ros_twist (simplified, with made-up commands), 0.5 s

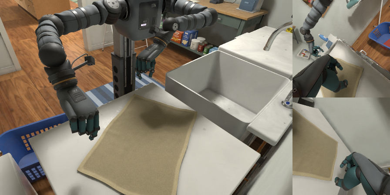R 456 -538 129, 7 -17 -98, 98 20 4, 21, tips 15 21 124, 15 71 125, 6 43 74, -10 40 66, -21 39 60. L 326 -197 125, 18 -11 -98, 17 98 -8, 21, tips 15 -22 124, 16 -71 126, 6 -43 74, -10 -40 66, -22 -39 59. Camera 817 -661 545, -56 55 -62, 66 75 6

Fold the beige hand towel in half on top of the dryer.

right_twist: {linear: {x: 0.029, y: -0.039, z: -0.059}, angular: {x: -0.07, y: -0.03, z: 0.08}}
right_gripper: {position: 0.021}
right_thumb: {thumb_x: 0.000, thumb_y: 0.000, thumb_z: 0.000}
right_index: {index_x: 0.000, index_y: 0.000, index_z: 0.000}
right_middle: {middle_x: 0.000, middle_y: 0.000, middle_z: 0.000}
right_ring: {ring_x: 0.000, ring_y: 0.000, ring_z: 0.000}
right_little: {little_x: 0.000, little_y: 0.000, little_z: 0.000}
left_twist: {linear: {x: -0.027, y: -0.036, z: -0.056}, angular: {x: 0.03, y: -0.09, z: -0.71}}
left_gripper: {position: 0.021}
left_thumb: {thumb_x: 0.000, thumb_y: 0.000, thumb_z: 0.000}
left_index: {index_x: 0.000, index_y: 0.000, index_z: 0.000}
left_middle: {middle_x: 0.000, middle_y: 0.000, middle_z: 0.000}
left_ring: {ring_x: 0.000, ring_y: 0.000, ring_z: 0.000}
left_little: {little_x: 0.000, little_y: 0.000, little_z: 0.000}
